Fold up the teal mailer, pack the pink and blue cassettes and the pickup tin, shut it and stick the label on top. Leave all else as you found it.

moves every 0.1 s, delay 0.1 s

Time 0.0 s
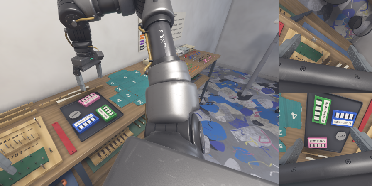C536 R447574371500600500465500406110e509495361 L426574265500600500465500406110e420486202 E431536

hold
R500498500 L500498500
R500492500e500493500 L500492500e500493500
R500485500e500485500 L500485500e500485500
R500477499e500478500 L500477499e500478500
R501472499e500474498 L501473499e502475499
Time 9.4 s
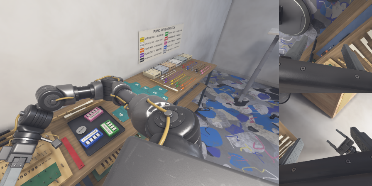C536 R412601273498541409571437470110e468576367 L390604207500600500403500523080e391515149 E431536

R504511491523486508500e467450480
R503510498524487508500e471451478
R501509505524488508500e476450477
R500508511524489507500e480450476
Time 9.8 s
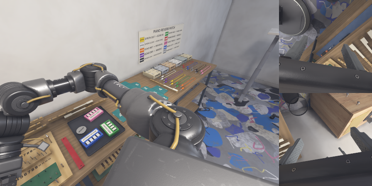C536 R414606267509570430585457468110e455557359 L390604207500600500403500523080e391515149 E431536

R498506516523490507500e485453477
R497503519522491506500e488456477
R496501521521492506500e491459477
R495498522519494506500e494462478
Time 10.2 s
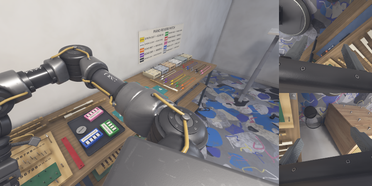C536 R414608273510589456592475471110e448539350 L390604207500600500403500523080e391515149 E431536

R495496523518495506500e497465480
R495495523517496505500e498469481
R495494522515496504500e499472482
R495493519513497503500e500476484
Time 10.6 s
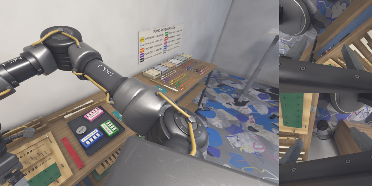C536 R411607281505598480596490473110e447525342 L390604207500600500403500523080e391515149 E431536

R496493517511497503500e501480487
R497494514509498503500e501485489
R497495511507499502500e501488492
R498497508505499501500e501492494
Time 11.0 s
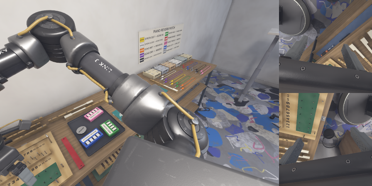C536 R410605288502600494597497476110e447517337 L390604207500600500403500523080e391516149 E431536

R499498504
hold
hold
hold
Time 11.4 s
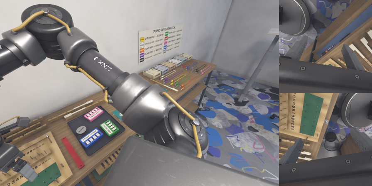C536 R409604290500600500597500477110e447515335 L390604207500600500403500523080e391515148 E431536

B500500499
B500500496
B500500490
B500500483
B500500477
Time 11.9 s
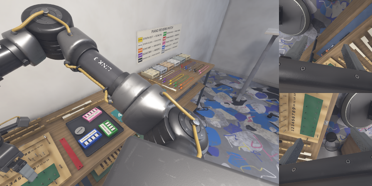C536 R409604290500600500597500477110e446515335 L390604207500600501403500523080e391515148 E431536

R501500502 B500500472
B500500467
L500500501 B500500461
B500500455
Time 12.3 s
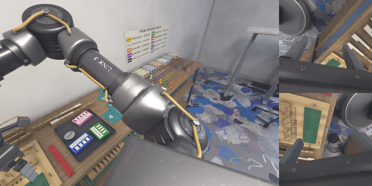C536 R409604290500600500597500477110e446515334 L390604207500600500403500523080e392515147 E431536

B500500451
B500500447
B500500441
L501499501 B500500436
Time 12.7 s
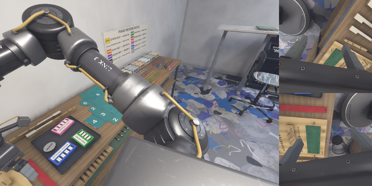C536 R409604290500600500597500477110e445515334 L390604207500600500403500523080e392515146 E431536

R501500501 B500500432
B500500430
R501500501500501500500 B500500426
L500500500 B500500422
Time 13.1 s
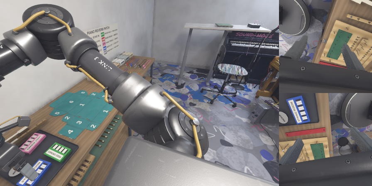C536 R409604291500600500597500477110e444515333 L390603208500600500403500523080e393515145 E431536

B500500421
B500500419
B500500416
B500500414
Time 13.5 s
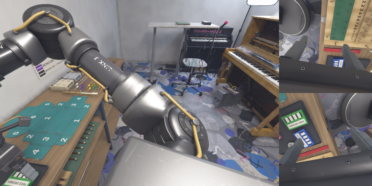C536 R409604291500600500597500476110e444515333 L390604208500600500403500523080e393515145 E431536

B500500414
B500500414
B500500413
B500500413
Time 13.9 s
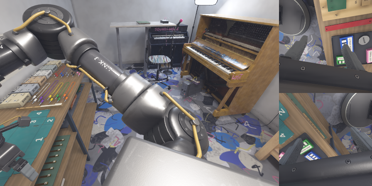C536 R409604291500600500597500476110e444515333 L390604208500600500403500523080e393515145 E431536

B500500414
B500500415
B500500417
B500500418
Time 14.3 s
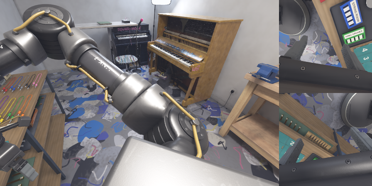C536 R409604291500600500597500476110e444515333 L390604208500600500403500523080e393515145 E431536

B500500420
B500500422
B500500426
B500500429
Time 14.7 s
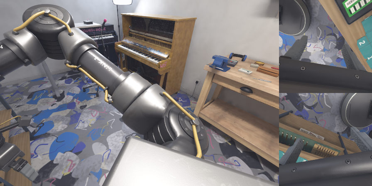C536 R409604291500600500597500476110e444515333 L390604208500600500403500523080e393515146 E431536

B500500433
B500500437
B500500440
B500500446
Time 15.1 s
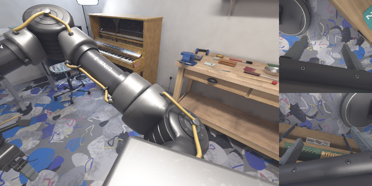C536 R409604291500600500597500476110e445515334 L390604208500600500403500523080e392515146 E431536

B500500451
R500499499 L500500499 B500500455
B500500461
B500500467
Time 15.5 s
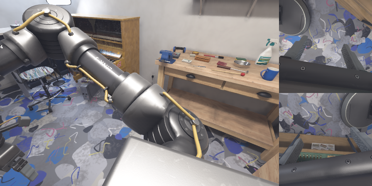C536 R409604291500600500597500476110e446515334 L390604208500600500403500523080e392515147 E431536

R500500499 B500500472
L501500499 B500500478
R500500499 B500500484
R499500499500499500500 L500500498 B500500490
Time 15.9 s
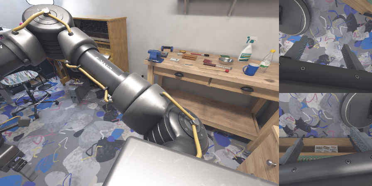C536 R409604290500600500597500476110e447515335 L390604207500600500403500523080e391515148 E431536

B500500495
R500500499 B503500499
B509500500
B517500501
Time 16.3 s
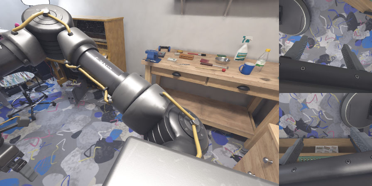C536 R409604290500600500597500477110e447515335 L389604207500600500403500523080e390515149 E431536

B524500501
B531500500
B538500500
B545500500
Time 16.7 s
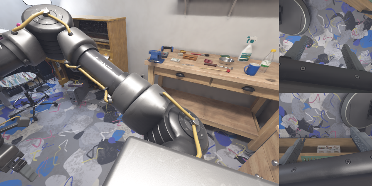C536 R409604290500600500597500477110e449515334 L389604207500600500403500523080e392515148 E431536

L499500501 B550500500
B555500500
B560500500
B563500500
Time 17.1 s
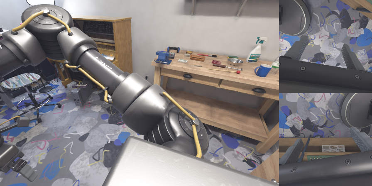C536 R409604290500600500597500477110e450515334 L390603207500600500403500523080e393515148 E431536

B568500500
B570500500
B573500500
B572500500
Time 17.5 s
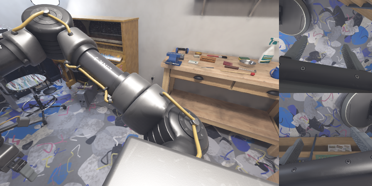C536 R409604290500600500597500477110e450515334 L390603207500600500403500523080e394515147 E431536

B573500500
B574500500
B571500500
B570500500
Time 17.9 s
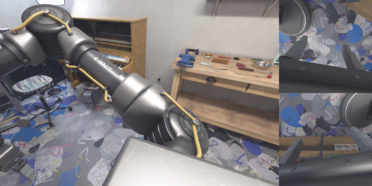C536 R409604290500600500597500477110e447515335 L390603207500600500403500523080e391515149 E431536

B568500500
B564500500
B560500500
B556500500
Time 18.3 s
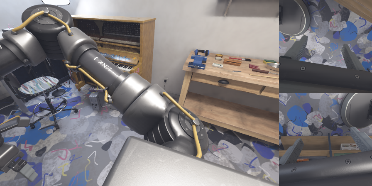C536 R409604290501600500597499477110e451515334 L390604207500600500403500523080e394515147 E431536

B551500500
B545500500
B539500500
B533500500
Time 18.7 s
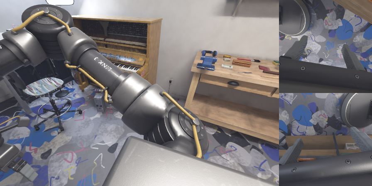C536 R409604290501600500597499477110e450515334 L390604207500600500403500523080e393515148 E431536

B525500500
B518500500
B510500499
B504500500
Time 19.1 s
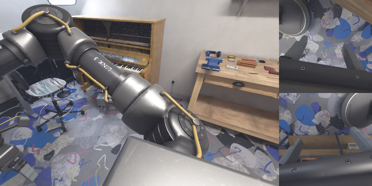C536 R409604290501600500597499477110e448515335 L390604207500600500403500523080e391515148 E431536

B500500505
B500500513
B500500521
L499501498 B500500529
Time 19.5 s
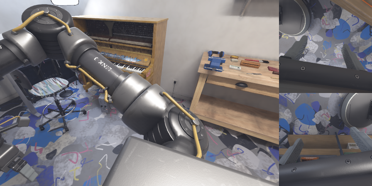C536 R409604290500600500597500477110e447515335 L389603207500600500403500523080e390515148 E431536

R498500499 B500500537
B500500544
B500500550
R501500499 B500500557
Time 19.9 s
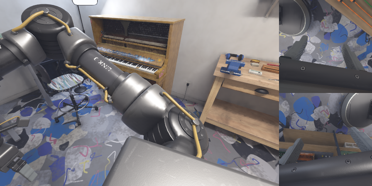C536 R409604290500600500597500477110e449515336 L390604207500600500403500523080e389515150 E431536

R500500499 B500500563
L500500499 B500500568
B500500573
B500500576
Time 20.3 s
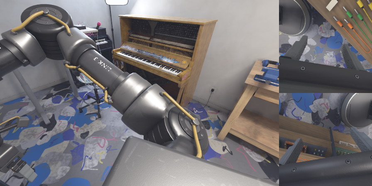C536 R409604290500600500597500477110e450515336 L390604207500600500403500523080e389515151 E431536

B500500579
B500500582
R500500499 B500500583
B500500585
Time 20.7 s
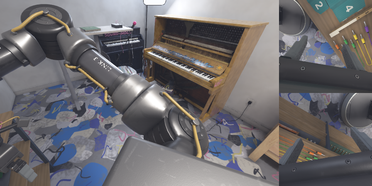C536 R409604290500600500597500477110e447515335 L390604207500600500403500523080e391515148 E431536

B500500586
B500500585
B500500583
L501499500 B500500582
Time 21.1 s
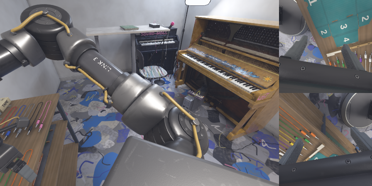C536 R409604290500600500597500477110e451515337 L390604207500600500403500523080e389515152 E431536

B500500578
B500500573
B500500571
B500500566
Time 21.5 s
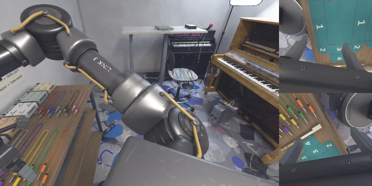C536 R409604290500600500597500477110e450515336 L390604207500600500403500523080e389515151 E431536

B500500561
B500500554
R501499501 L500500501 B500500547
B500500540
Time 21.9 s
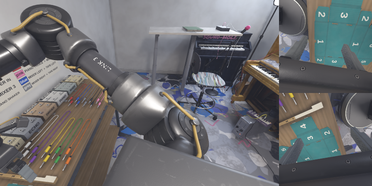C536 R409604290500600500597500477110e449515336 L390604207500600501403500523080e390515150 E431536

B500500533
R501500501 B500500525
L500500501 B500500517
R501500501 L500500502 B500500509
